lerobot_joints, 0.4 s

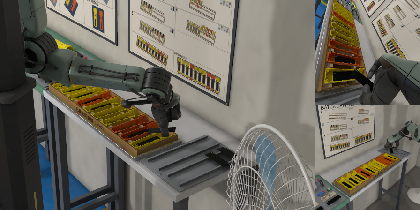R joints 82 -1 89 42 -85 -106, 266 -355 63, 11 -19 -98, 95 29 5, 10, tips 23 35 129, 24 76 131, 8 53 81, -13 50 71. Torso joints 829. Base. Camera -1048 -806 870, 83 31 -46, 36 -93 2
{"j1.pos": 82.4, "j2.pos": -1.1, "j3.pos": 89.4, "j4.pos": 41.6, "j5.pos": -85.2, "j6.pos": -105.8, "grip.pos": 8, "thumb_x.pos": 23.0, "thumb_y.pos": 35.4, "thumb_z.pos": 128.5, "index_x.pos": 24.0, "index_y.pos": 75.5, "index_z.pos": 131.1, "middle_x.pos": 8.1, "middle_y.pos": 52.6, "middle_z.pos": 81.0, "ring_x.pos": -13.3, "ring_y.pos": 49.6, "ring_z.pos": 71.2, "t1.pos": 828.9, "forward.pos": 0.0, "left.pos": 0.0, "turn_left.pos": 0.0}

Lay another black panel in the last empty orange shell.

{"j1.pos": 72.2, "j2.pos": -6.4, "j3.pos": 94.5, "j4.pos": 42.5, "j5.pos": -94.1, "j6.pos": -123.4, "grip.pos": 0, "thumb_x.pos": 22.8, "thumb_y.pos": 38.2, "thumb_z.pos": 126.9, "index_x.pos": 24.7, "index_y.pos": 71.3, "index_z.pos": 129.0, "middle_x.pos": 8.1, "middle_y.pos": 52.6, "middle_z.pos": 81.2, "ring_x.pos": -13.3, "ring_y.pos": 49.5, "ring_z.pos": 71.3, "t1.pos": 828.9, "forward.pos": -0.1, "left.pos": 0.0, "turn_left.pos": 0.0}
